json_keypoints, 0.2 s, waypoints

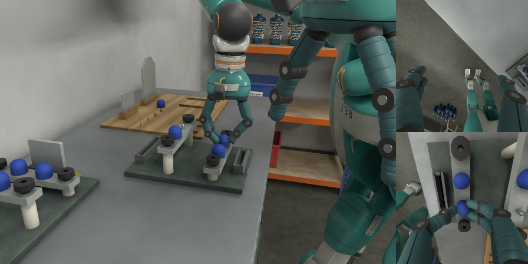R 404 -132 916, 1 -3 -100, 77 -64 3, 16, tips 0 -16 144, 12 16 146, -12 17 146. L 507 232 1074, 0 0 -100, 0 -100 0, 126, tips 0 75 145, 12 -74 147, -12 -74 147. Base. Camera 736 435 1180, -40 -84 -36, -91 42 2
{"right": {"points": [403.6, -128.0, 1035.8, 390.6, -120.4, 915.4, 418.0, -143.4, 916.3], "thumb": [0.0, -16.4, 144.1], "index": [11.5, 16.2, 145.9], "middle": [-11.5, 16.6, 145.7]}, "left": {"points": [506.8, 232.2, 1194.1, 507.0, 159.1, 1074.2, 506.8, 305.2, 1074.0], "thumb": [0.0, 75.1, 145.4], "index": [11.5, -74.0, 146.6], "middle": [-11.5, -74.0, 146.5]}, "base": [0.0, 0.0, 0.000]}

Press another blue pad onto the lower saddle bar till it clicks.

{"right": {"points": [404.6, -127.3, 1026.8, 396.2, -125.2, 906.6, 412.2, -138.7, 907.1], "thumb": [0.0, 5.9, 132.9], "index": [11.5, -3.2, 138.1], "middle": [-11.5, -2.8, 137.9]}, "left": {"points": [507.7, 232.2, 1193.5, 507.8, 159.1, 1073.6, 507.6, 305.2, 1073.5]}, "base": [0.1, 0.0, 0.001]}
